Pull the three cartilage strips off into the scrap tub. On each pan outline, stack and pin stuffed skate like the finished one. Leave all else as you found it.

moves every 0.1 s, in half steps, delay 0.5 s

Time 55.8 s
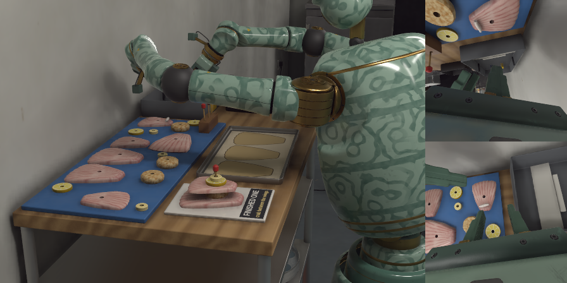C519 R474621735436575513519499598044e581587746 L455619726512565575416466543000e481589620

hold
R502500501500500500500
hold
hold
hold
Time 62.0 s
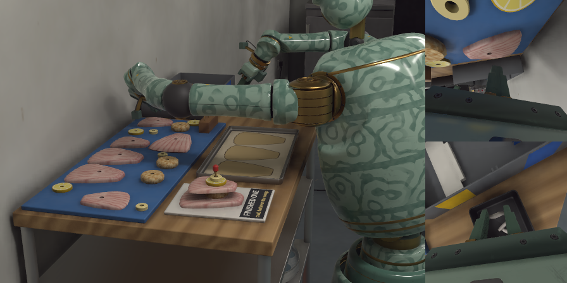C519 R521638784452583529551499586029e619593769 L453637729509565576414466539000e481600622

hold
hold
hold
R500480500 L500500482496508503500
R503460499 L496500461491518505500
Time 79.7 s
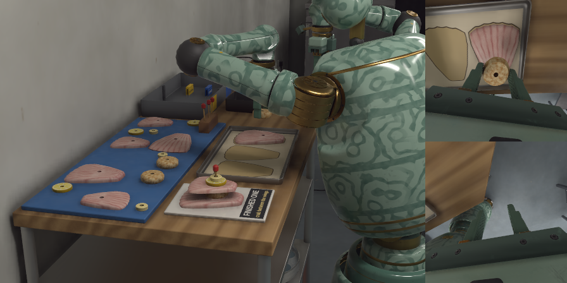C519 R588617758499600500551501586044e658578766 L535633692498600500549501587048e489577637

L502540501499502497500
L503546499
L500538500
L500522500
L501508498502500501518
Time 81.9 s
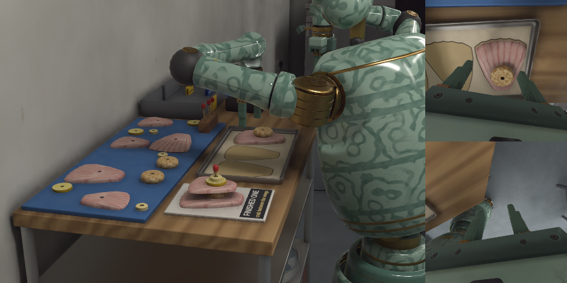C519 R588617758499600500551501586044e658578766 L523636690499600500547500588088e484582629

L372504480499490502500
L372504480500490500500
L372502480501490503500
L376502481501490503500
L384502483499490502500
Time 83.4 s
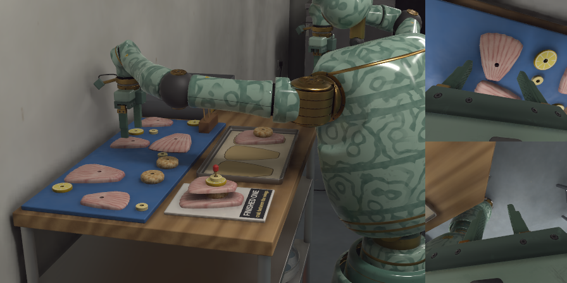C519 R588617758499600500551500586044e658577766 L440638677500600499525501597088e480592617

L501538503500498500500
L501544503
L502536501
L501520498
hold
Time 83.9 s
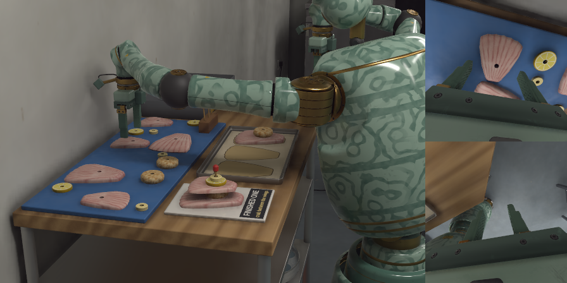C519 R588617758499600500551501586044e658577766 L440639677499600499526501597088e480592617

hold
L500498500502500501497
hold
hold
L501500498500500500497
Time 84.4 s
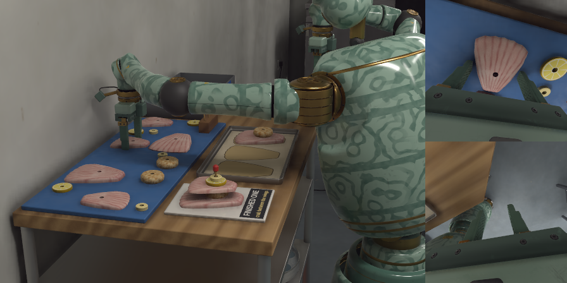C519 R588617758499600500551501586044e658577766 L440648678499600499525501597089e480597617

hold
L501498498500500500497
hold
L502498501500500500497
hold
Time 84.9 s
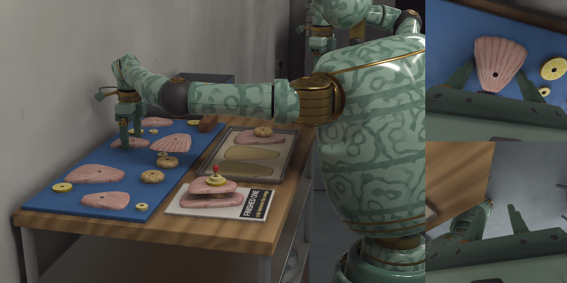C519 R588617758499600500551501586044e658577766 L440648678499600500525500597082e479597617

L501500498500500500497
hold
hold
L500498500500500500497
hold
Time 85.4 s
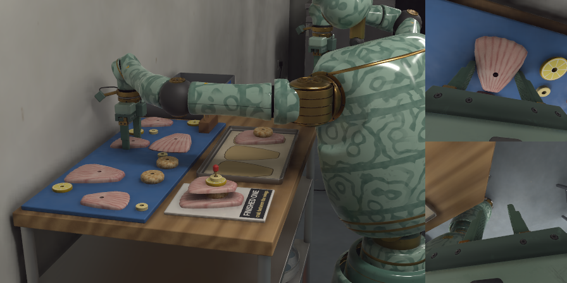C519 R588617758499600500551501586044e658577766 L440648678499600500525501597077e479597617

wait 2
L503480499
L507462499
L528458498500500500497
L551466495
L577476492
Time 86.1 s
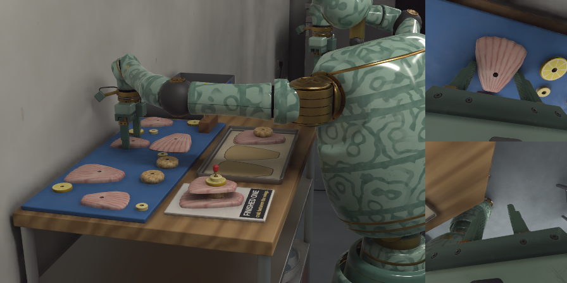C519 R588617758499600500551501586044e658577766 L440648678499600500525501597075e480597617

L595486490
L613492489498498499500
L626492491
L627492494
L628492496
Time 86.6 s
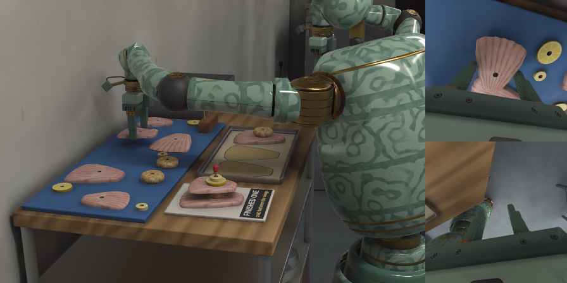C519 R588617758499600500551501586044e658577766 L447640677499600500525501597074e479593613

L629492503499498497500
L629490512
L625490521e506480549
L625490530
L622490538501498498500
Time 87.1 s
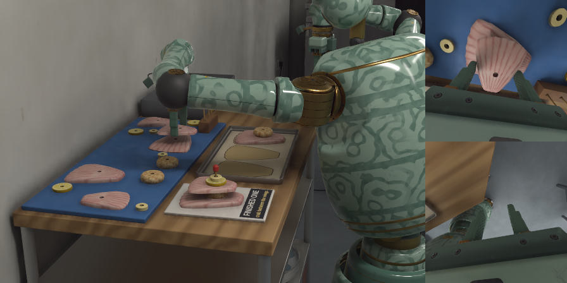C519 R588617758499600500551501586044e658577766 L478638675498600499524501597074e479589604

L619488543
L607488546
L590492543501498498500e531482579
L568494534e526492561
L544496523
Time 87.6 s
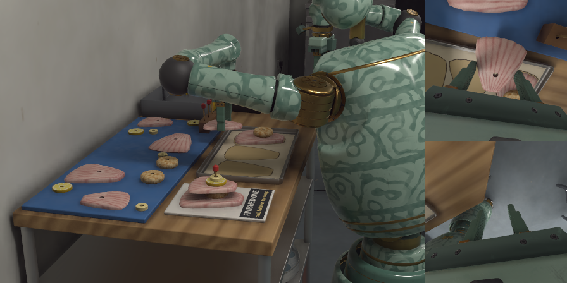C519 R588617758499600500551500586044e658577766 L510636681498600499523501597074e480583613

L521496512
L507498503
hold
hold
L502516501
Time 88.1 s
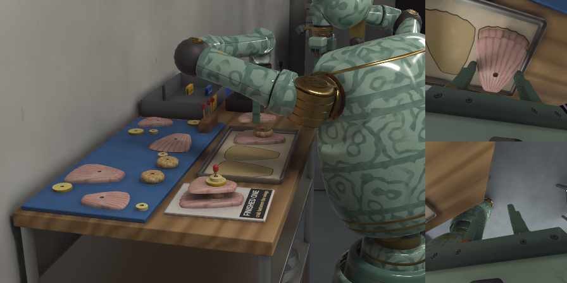C519 R588617758499600500551500586044e658577766 L533634691498600500521501598074e488576634

L502534501
L501540498
L501534498
L501518498
L501506498500500500510
hold
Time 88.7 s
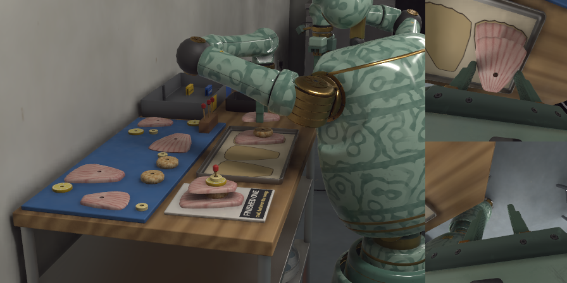C519 R588617758499600500551501586044e658577766 L535635692499600500521500598074e489577637

hold
hold
L502478501
L499458502
L484450510500504500500
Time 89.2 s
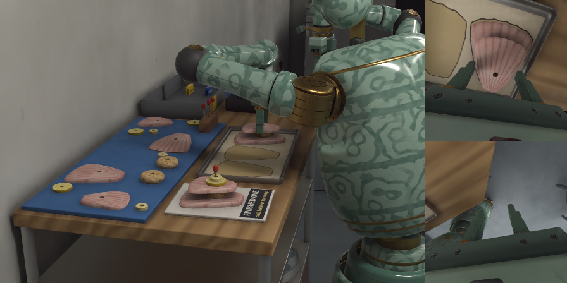C519 R588617758499600500551501586044e658577766 L535642692499600500521500598084e488581638

L464452525500508500473e501486494
L438460542500512500500e498504499
L419468555500514500500
L405470561500516500500
L399468565502518501500
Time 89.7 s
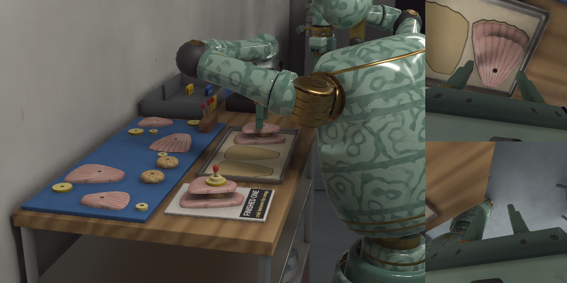C519 R588617758499600500551501586044e658577766 L534636693499600500522500598084e489578637

L395468568502518501500
L395470568501516503500
L400472566501516503500
L413480558501516503500
L427506547501512503500
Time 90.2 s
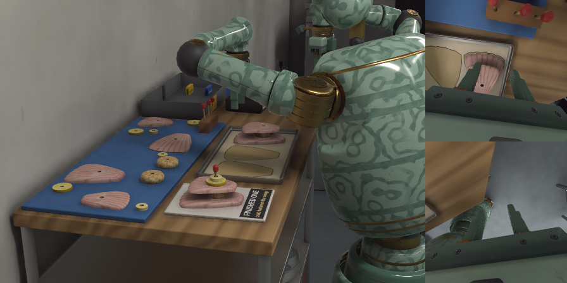C519 R588617758499600500551500586044e658577766 L515627706500600500533501594057e489578638

L443536537501510503500
L467564522
L487578509
L497568501
L501546498
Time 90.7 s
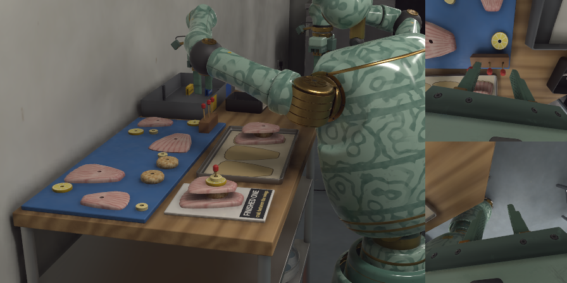C519 R588617758499600500551500586044e658577766 L489620722500600499547501588057e497579650

L501524498
hold
hold
hold
L503518499
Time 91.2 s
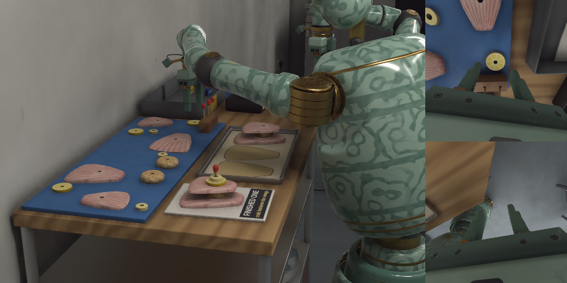C519 R588617758499600500551500586044e658577766 L483636726499600499550501587057e500589656

L503536499
L502542496
L501534498
L501520498
hold
hold
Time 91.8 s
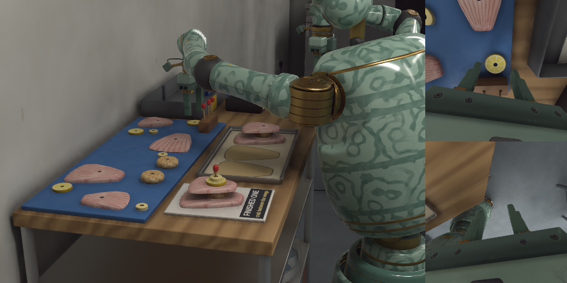C519 R588617758499600500551501586044e658577766 L483640726499600499550501587057e499592655

L501498498502500501497
L501500498500500500496
L501500498500500500500
L500498500500500500497
hold
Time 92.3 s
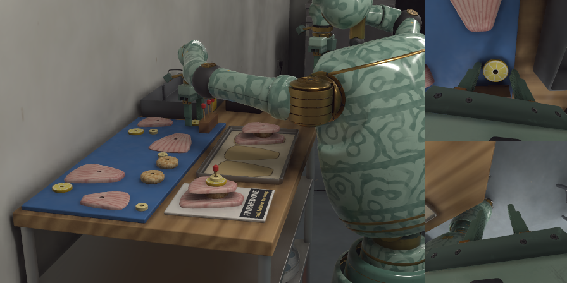C519 R588617758499600500551501586044e658577766 L483647726499600499550501587057e498596655

L500498500500500500497
hold
L501498498500500500497
hold
hold
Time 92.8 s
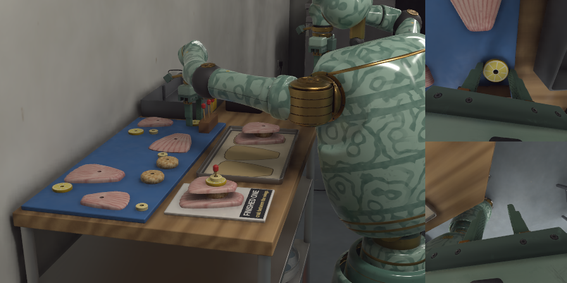C519 R588617758499600500551501586044e658577766 L483647726499600500550501587050e498596654

hold
hold
hold
hold
hold
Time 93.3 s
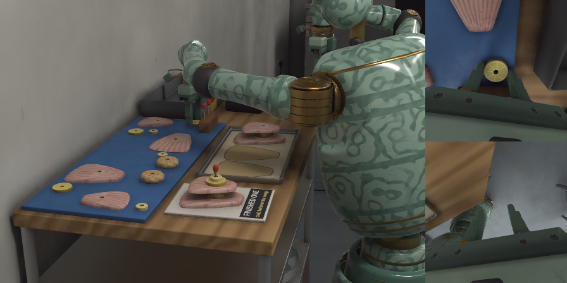C519 R588617758499600500551501586044e658577766 L483647726499600500550501587046e498596655

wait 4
L501482498
L501460498
L500436500
L502422501
L504416497
L508414493
L526424483
L547440471
L565468456
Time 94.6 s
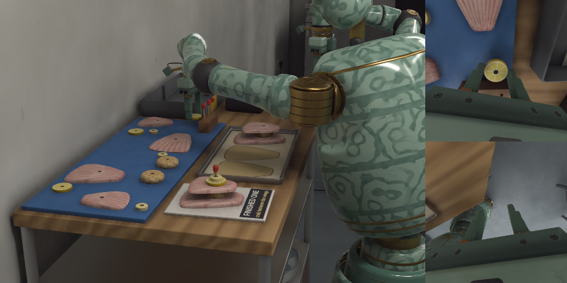C519 R588617758499600500551501586044e658577766 L483640725499600500550501587046e498592655

L578494446
L591508439
L600512434
L605514432e480492462
L603514431e487494472
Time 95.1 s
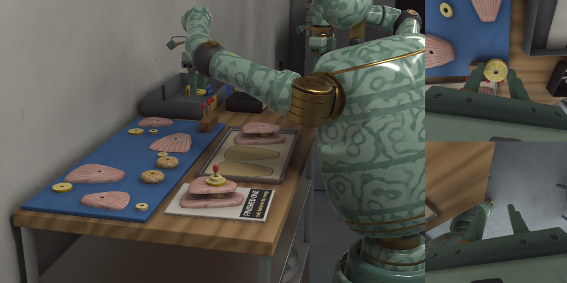C519 R588617758499600500551501586044e658577766 L489620723499600500550501587046e498581652

L597514435
L593514440
L577520450
L560528462
L535532477
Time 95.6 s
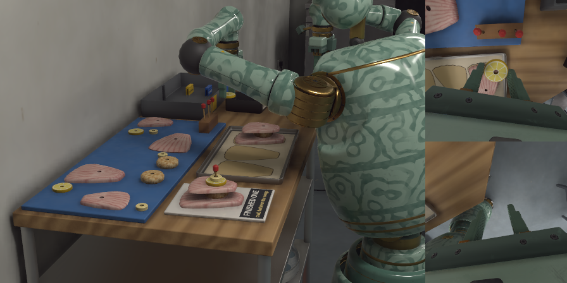C519 R588617758499600500551501586044e658577766 L512621707498600501550500587046e490577639

L518532491e495524506
L506522496e494524504
hold
hold
hold
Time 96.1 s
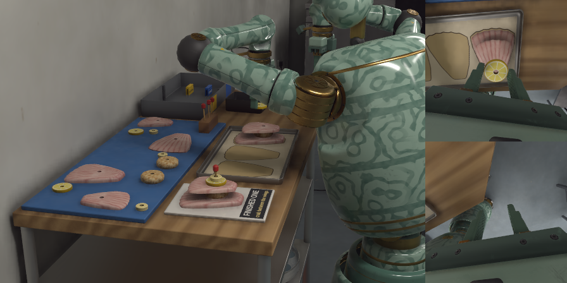C519 R588617758499600500551501586044e658577766 L533626693498600501550500587046e490574636

L500518500
L500534500
L500538500
L500532500
L501518498
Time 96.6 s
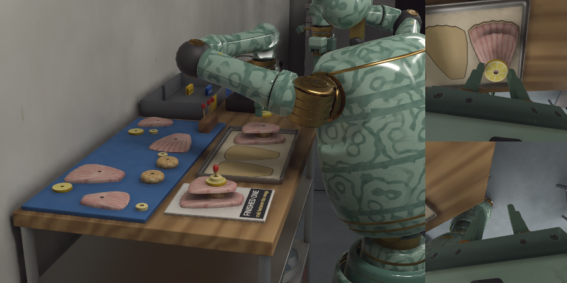C519 R588617758499600500551501586044e658577766 L535630692499600500550500587046e489578637

L501506498500500500510
hold
hold
hold
hold
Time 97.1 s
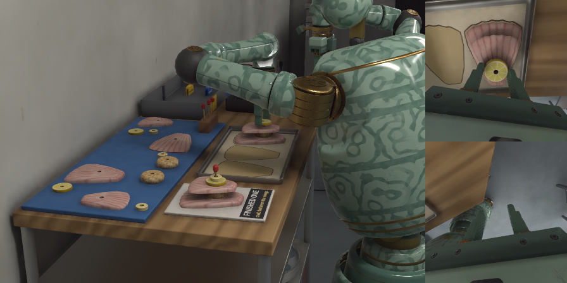C519 R588617758499600500551501586044e658577766 L535638692499600500550501587046e488582638

hold
L501478498
L495460496
L479462483500498500500
L457474469500496500540e481492451
L432488452500494500540e469510426
L416500443500494500540
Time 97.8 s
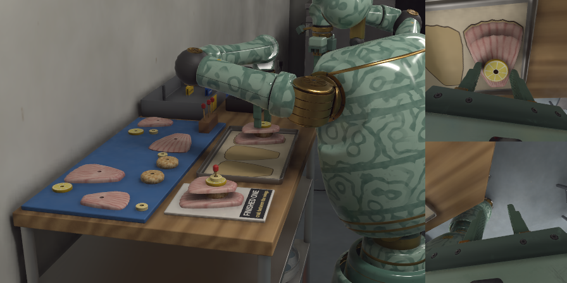C519 R588617758499600500551501586044e658577766 L535639692499600500550501587056e488583638

L404508432500494500500
L397508427499494502500
L392508425499492502500
L390508424499492502500
L390508424499492502500e503532400
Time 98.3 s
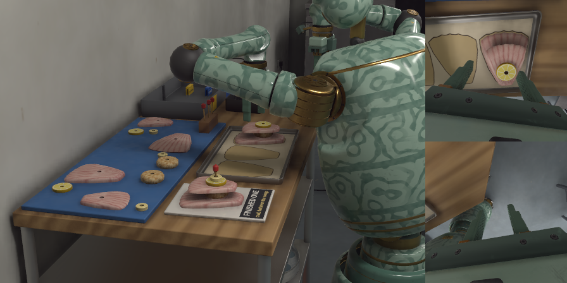C519 R588617758499600500551501586044e658577766 L527631686499600500547500588096e484580627

L390508424499492502500
L390508424498492499500
L390508424500492500500
L390508424499492502500
L390508424499492502500
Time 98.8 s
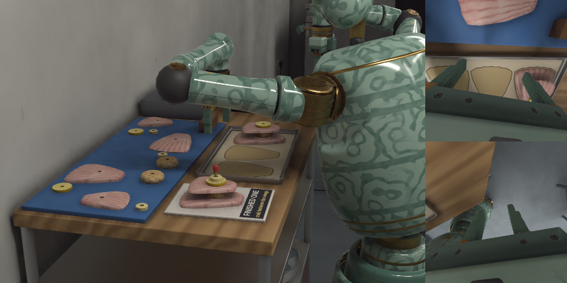C519 R588617758499600500551501586044e658577766 L499633667499600501542500591110e479586598

L389508426499492502500
L389508426499492502500
L390508424499492502500
L390508424499492502500
L398508430499494502500
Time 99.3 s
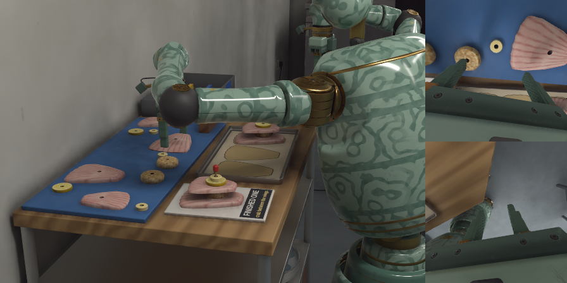C519 R588617758499600500551501586044e658577766 L470636647500600500535500594110e483592576

L408506437498494504500
L433504455
L455502470499496502500
L478502485
hold
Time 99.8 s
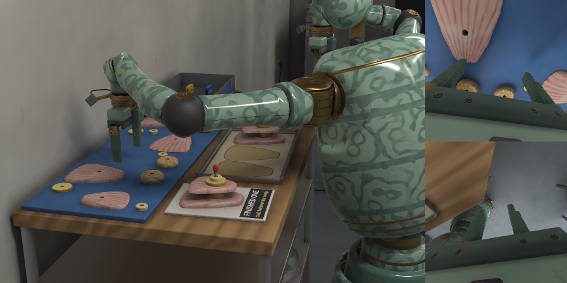C519 R588617758499600500551501586044e658577766 L442638627501600500529500596110e485595571

L500498500
L500498500
L500502500
L499518502
L498534504
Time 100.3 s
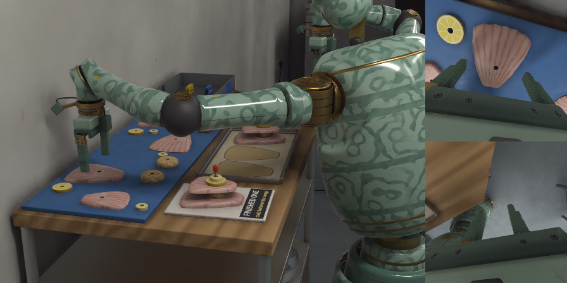C519 R588617758499600500551501586044e658577766 L426639616500600500525500597110e484596574

L499540502
L500536500
L500520500
hold
hold
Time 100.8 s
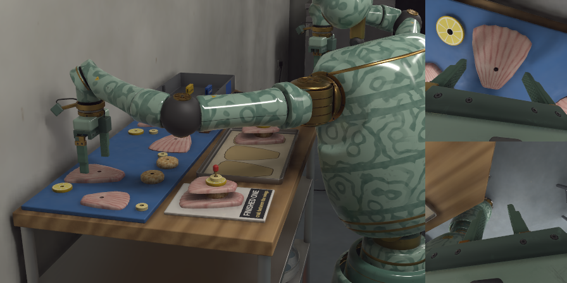C519 R588617758499600500551501586044e658577766 L426641616500600500525500597110e484596574

L501500498500500500496
hold
hold
L500500500500500500496
hold
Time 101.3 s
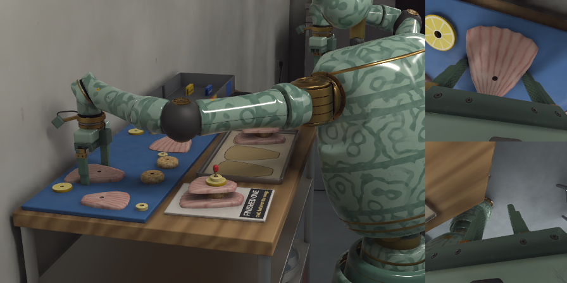C519 R588617758499600500551501586044e658577766 L425648617500600500525501597110e484599574

L500500500500500500496
hold
L503500499500500500496
hold
L501500498500500500496
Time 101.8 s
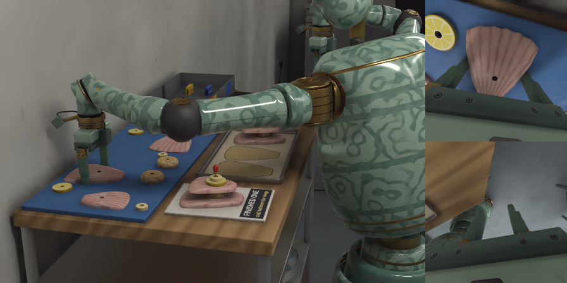C519 R588617758499600500551501586044e658577766 L425648617500600499525501597103e484599574

hold
L500500500500500500506
hold
hold
L500482500500500500506
L500464500
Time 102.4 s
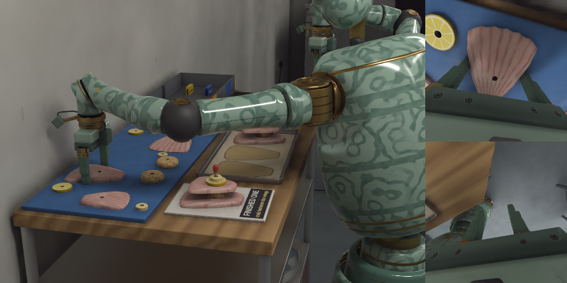C519 R588617758499600500551501586044e658577766 L425648617500600499525501597100e484599574

L502444501
L503434499
L501442498
L501460498
L501478498
hold
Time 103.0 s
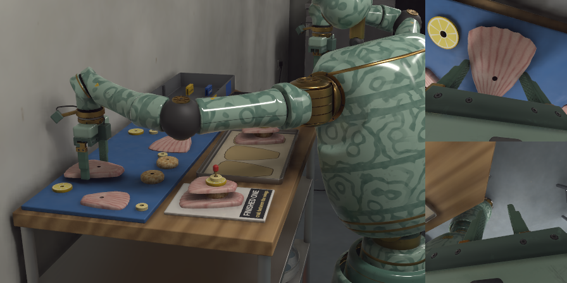C519 R588617758499600500551500586044e658577766 L425643617500600499525501597098e484598575

hold
hold
B500500503
L502498501 B500499510
B500498522
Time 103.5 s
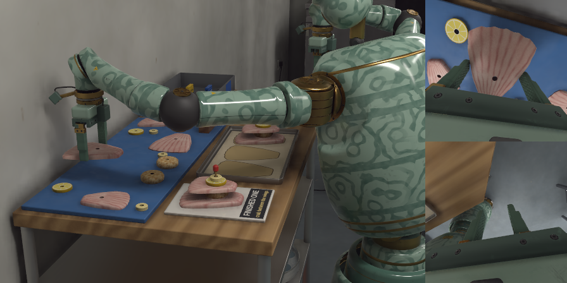C519 R588617758499600500551500586044e658577766 L425632617500600499525501597098e483594576

B500497534
B500496544
B500495553
B500494562
B500493570
B500493575
